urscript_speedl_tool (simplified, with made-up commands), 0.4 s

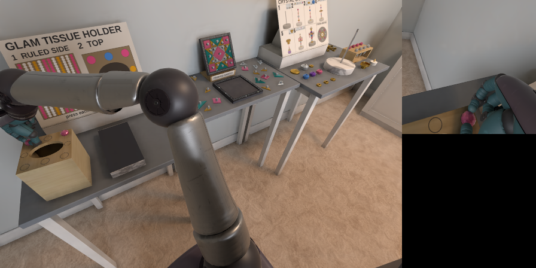R -503 435 394, -1 100 0, -94 -1 34, 8, tips 18 30 107, 18 62 108, 6 44 65, -10 43 57, -22 41 52. Base. Camera 578, 0 71 71, 100 0 0

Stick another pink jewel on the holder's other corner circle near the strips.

speedl(in_tool([-0.001, 0.001, -0.015, 0.00, 0.00, 0.01]), a=5)
rq_move(214)
set_thumb([0.002, -0.010, 0.001])
set_index([-0.002, 0.015, 0.000])
set_middle([0.000, 0.000, 0.003])
set_ring([0.000, 0.000, 0.000])
set_little([-0.001, 0.000, 0.003])
set_base([0.000, 0.000, 0.000])
